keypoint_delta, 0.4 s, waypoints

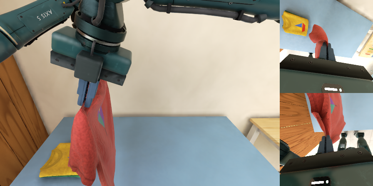R -109 136 229, -39 91 14, 92 38 9, 2. L -143 141 480, 19 97 16, 97 -21 9, 3. Base. Head 0 28. Camera 1442, 0 47 88, 100 0 0

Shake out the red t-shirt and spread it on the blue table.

R463503495496497503487495499 L480500503491503496499500499 B500500500
